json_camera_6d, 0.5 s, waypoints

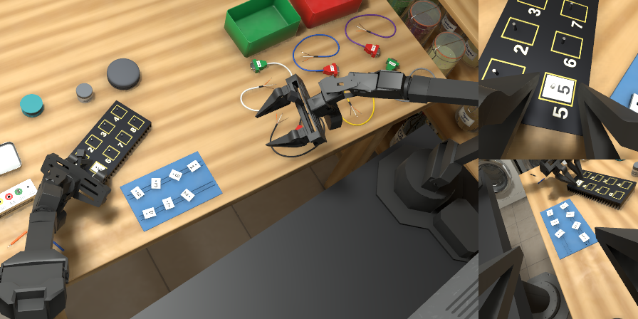R 57 -62 1410, -85 42 30, -30 -87 39, 66. L -316 21 1519, 26 -21 94, 85 51 -12, 36. Camera 1446, 13 -42 -90
{"right": {"position": [0.057, -0.062, 1.410], "rotation": [-0.426, -0.246, -0.871, -0.296, -0.871, 0.391], "gripper": 0.066}, "left": {"position": [-0.316, 0.021, 1.519], "rotation": [0.459, -0.832, -0.313, 0.850, 0.513, -0.119], "gripper": 0.036}}

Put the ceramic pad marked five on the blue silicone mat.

{"right": {"position": [0.057, -0.062, 1.410], "rotation": [-0.426, -0.248, -0.870, -0.296, -0.871, 0.393], "gripper": 0.066}, "left": {"position": [-0.316, 0.020, 1.519], "rotation": [0.458, -0.831, -0.314, 0.850, 0.513, -0.118], "gripper": 0.025}}
